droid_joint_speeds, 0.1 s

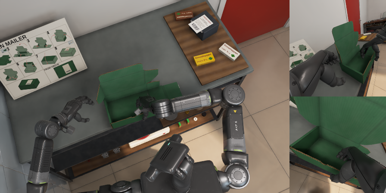R joints 107 16 -85 111 67 -77 96, 450 96 910, -13 30 -95, 98 16 -9, 63, tips 15 9 125, 21 85 126, 4 88 125, -12 88 122, -27 89 109. L joints 45 92 -13 109 126 -56 -2, 451 329 1027, 9 -48 -87, -88 38 -30, 59, tips 15 -10 125, 21 -84 125, 4 -84 125, -12 -85 122, -27 -87 110. Torso joints 169. Base. Camera -51 112 2191, 41 -3 -91, -17 -99 -4

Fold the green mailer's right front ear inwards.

[-0.08, 0.29, -0.01, 0.29, -0.25, 0.10, 0.07, 0.32, 0.000, -0.018, 0.001, 0.000, 0.025, 0.001, 0.000, 0.000, 0.000, 0.000, 0.000, 0.000, 0.000, 0.000, 0.000, 0.18, -0.44, 0.37, 0.40, -1.09, -0.84, 0.75, 0.38, 0.000, 0.000, 0.000, 0.000, 0.000, 0.000, 0.000, 0.000, 0.000, 0.000, 0.000, 0.000, 0.000, 0.000, 0.000, 0.008, 0.000, 0.000, 0.00]
